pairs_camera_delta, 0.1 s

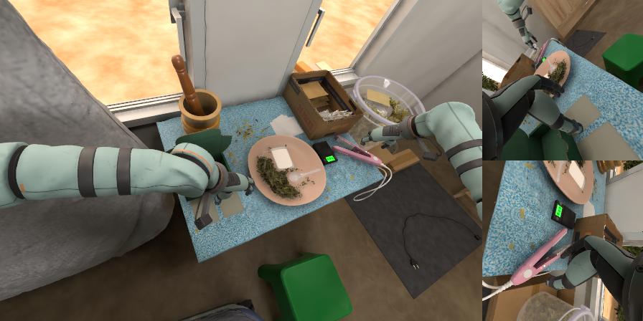R 438 -52 654, 27 29 92, -92 -20 34, 29, tips 13 10 105, 13 68 105, 5 37 63. L -21 91 501, -15 51 85, -91 27 -32, 67, tips 13 1 105, 18 -79 105, 4 -79 106. Base. Head -17 30. Camera 535, 15 -50 -85

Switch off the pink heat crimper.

R: position x=-2 y=+7 z=+11 rotation rx=+0.1 ry=-0.5 rz=-0.9 grip=-1 thumb thumb_x=+0 thumb_y=+1 thumb_z=+0 index index_x=+0 index_y=+0 index_z=+0 middle middle_x=+0 middle_y=+1 middle_z=+0 | L: position x=+0 y=+0 z=+0 thumb thumb_x=+0 thumb_y=+0 thumb_z=+0 index index_x=+0 index_y=+0 index_z=+1 middle middle_x=+0 middle_y=+0 middle_z=+0 | base forward=+0 left=+0 turn_left=+0.0
